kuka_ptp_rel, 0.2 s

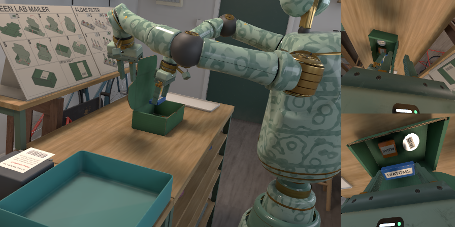R joints 116 4 -119 78 124 -76 91, 563 -6 945, 19 -1 -98, 1 100 0, 84. L joints 106 26 -87 56 143 -108 -25, 628 162 1052, -1 -34 -94, 100 -3 0, 31. Torso joints 288. Base. Camera 128 1212 1321, 28 -90 -32, -94 -33 11

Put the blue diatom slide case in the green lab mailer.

R: PTP_REL {A1 -5.04, A2 -2.64, A3 -0.86, A4 -4.97, A5 -3.15, A6 2.20, A7 -1.39}
R: GRIP(78.3)
